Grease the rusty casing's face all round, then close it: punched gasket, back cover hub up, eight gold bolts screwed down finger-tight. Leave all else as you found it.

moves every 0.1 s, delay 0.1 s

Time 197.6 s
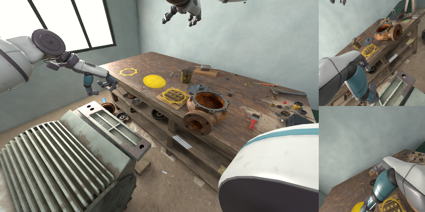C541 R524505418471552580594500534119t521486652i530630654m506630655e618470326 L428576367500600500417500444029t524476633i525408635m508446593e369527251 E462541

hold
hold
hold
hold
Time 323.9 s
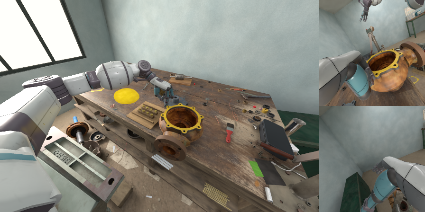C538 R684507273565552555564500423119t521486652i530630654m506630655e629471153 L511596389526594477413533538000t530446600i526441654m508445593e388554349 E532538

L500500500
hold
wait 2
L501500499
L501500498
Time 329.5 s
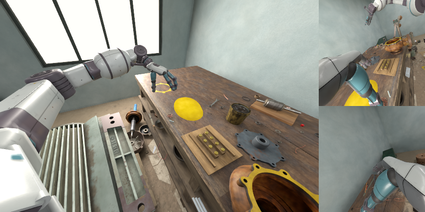C538 R684507273566553554564500423119t521486652i530630654m506630655e629471154 L505579400526594477413533537119t521513652i530371654m506370654e390549350 E532538

hold
hold
hold
hold
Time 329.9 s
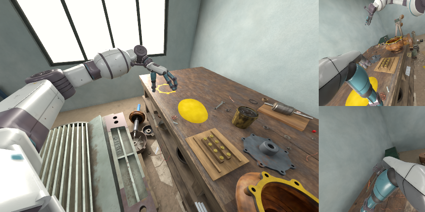C538 R684507273565552554564500423119t521486652i530630654m506630654e628471154 L505578401526594477413533538119t521513652i530371654m506370654e391549352 E532538

hold
hold
hold
hold
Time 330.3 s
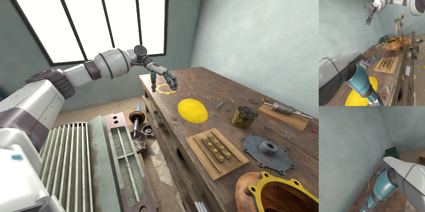C538 R684507273565552554564500423119t521486652i530630654m506630654e629471153 L505579401526594477413533538119t521513652i530371654m506370654e392549351 E532538

hold
E490502
E467505
E435509
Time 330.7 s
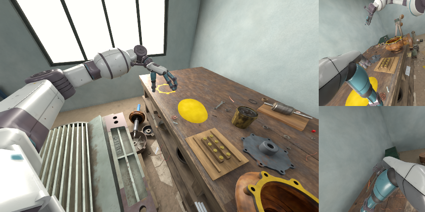C538 R683507276565552556565500424119t521486652i530630654m506630654e630471155 L503578401526594478413533536119t521513652i530371654m506370654e390549350 E531538

E400514
E371518
E351521
E343522
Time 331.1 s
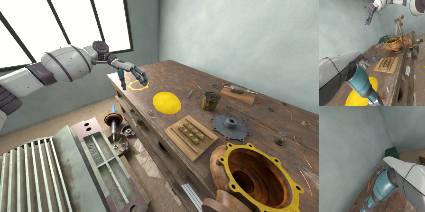C541 R651506344538552576589500455119t521486652i530630654m506630655e649470212 L437577389533594490406533500119t521513652i530371654m506370654e352548298 E509541

E347522
E363520
E389516
E424511
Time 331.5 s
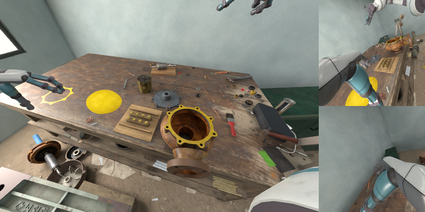C546 R559504412487552584599500515119t521486652i530630654m506630654e633469303 L358576324533594511423533445119t521513652i530371654m506370654e341547201 E473546

hold
hold
hold
hold
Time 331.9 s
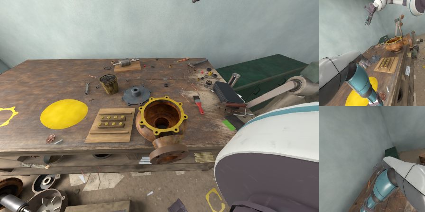C548 R523504420471552580594500534119t521486652i530630654m506630654e617468328 L343575295530594517435533431119t521513652i530371654m506370654e351546171 E462548

hold
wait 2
R492505506500496500500t500503501i500497501m500497500 L505501505t500497501i500504501m500504500
R483511512499492501500t500506501i500493501m500493500 L511502511500501501500t500494501i500507501m500507500
R472519521498487501500t500510501i500490501m500490500 L519503519499502502500t500491501i500509500m500510500
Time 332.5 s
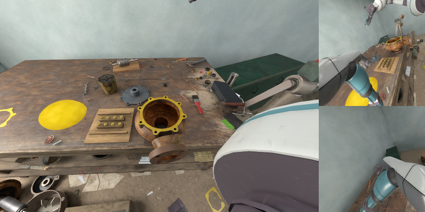C548 R519505422466553578592501539117t521489653i530626655m506627654e616469330 L344576296530594517435533431115t521511653i530378656m506373654e351547172 E462548

R464523526498484502500t500511501i500490500m500489500 L524504525499502502500t500490500i500506499m500511500
R460526529498481502500t500511500i500491500m500489500 L529504529499502502500t500490500m500511500e498500519
R459527528498480502500t500504500i500499500m500499500 L530505530499502503500t500489500i500505499m500511500e498499522
R460527526498479502500t500508501i500495501m500497500 L531503530500502503500t500489500i500507500m500511500e499500522
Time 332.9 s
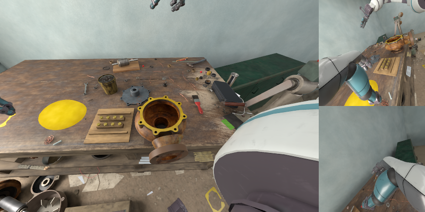C548 R503515432448554566580504560093t522502653i530615655m506615654e612474336 L355577307527595514432529432091t522498653i530385655m506387654e350547179 E462548

R461527523498479503500t499500500i500499500 L531504530500502503500t500495500i500510500m500505500e499500524
R462528521499479503500t500503500i500497500m500495500 L531504530500502502500t500496500i500504500m500504500e499499526
R463529518499479502500i500499499m500495500 L531505531500502502500t500497500i500504500
R465528515500479502500i500498499 L532504531500502503500i500501500
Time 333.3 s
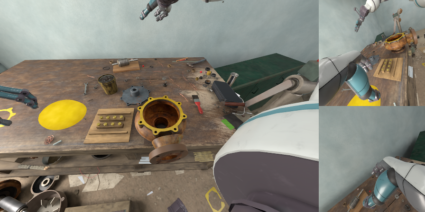C548 R486527440431555547560507580087t521505654i530613655m506612654e608479343 L368579319524596512429526434077t522491653i530393655m506394654e350547190 E462548

R467528512500479503500t500503500i500499500 L531504530499502503500t500489500i500506500m500504500
R470529509500479503500t500516500i500490501m500494500 L531504529499502503500t500499500i500501500m500501500e502497530
R472529507500480503500t500500499i500499500m499500500 L531504530500502502500t500502500e503497530
R474530504501480503500m500501500 L531505530500502503500m500498500e504497531
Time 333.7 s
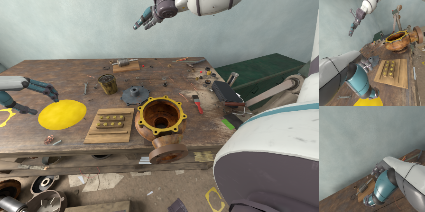C548 R473538443419553526535509593072t522514654i530606655m506607654e604485349 L380581331521597510426522436071t522487653i530395655m506396654e351546203 E462548

R476530501501479503500 L531505530500502502500e506501534
R479530499501479503500t500496500 L531505531500502503500e507500534
R482529497501480503500 L531504531500502503500e508499535
R486531494501480503500 L531505530499502503500e508496533
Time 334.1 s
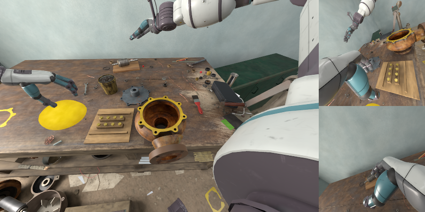C548 R463551442413550502507508599084t521506653i530610654m506610654e599490354 L392584344517598508423518438074t521489653i530395655m506395654e353547217 E462548

R488531492501480503500 L531504530499502502500
R491531490501480503500 L531504530500502502500
R493531488501480503500 L531505530500502503500e513499535
R497533486500480504500 L531505530500502503500e514495535
